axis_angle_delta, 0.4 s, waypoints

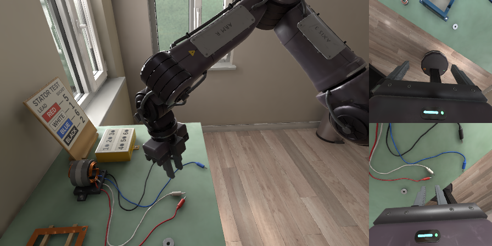R 397 -449 130, -14 7 -99, -90 -41 10, 24. L 466 120 280, 0 0 -100, 0 -100 0, 110. Base. Camera 549 -98 534, -39 -74 -56, -88 47 -1

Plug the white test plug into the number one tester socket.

right position: -0.2 -1.3 -5.3; rotation: 0.19 -0.02 0.98 24.4
left position: 0.0 0.0 0.0; rotation: -0.89 -0.43 -0.14 0.1
base: 0.0 0.0 0.0
